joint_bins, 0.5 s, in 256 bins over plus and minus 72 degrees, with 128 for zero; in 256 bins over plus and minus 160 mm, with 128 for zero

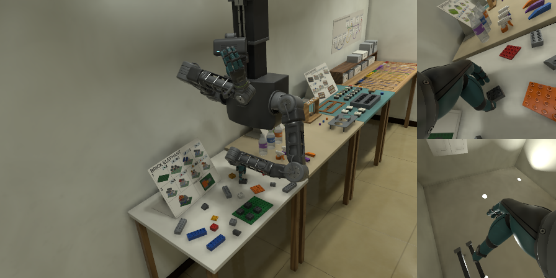R joints 127 -7 -97 93 -25 -96 -31, 396 159 1603, 11 -41 91, 63 73 25, 96, tips 15 -12 123, 21 106 124, 4 106 125, -13 107 122. L joints 26 26 -81 118 64 -83 -69, 126 -20 816, -1 1 -100, 89 45 0, 52, tips 15 -13 124, 23 -80 125, 6 -80 125, -10 -40 66. Torso joints 401. Base. Camera 1350 999 1862, -62 -64 -44, -68 73 -11

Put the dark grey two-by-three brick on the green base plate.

128 128 128 128 128 128 128 255 128 128 128 128 128 128 128 128 128 128 128 128 127 128 127 124 126 131 125 114 128 124 128 128 132 128 128 132 128 128 128 128 128 128 128 128
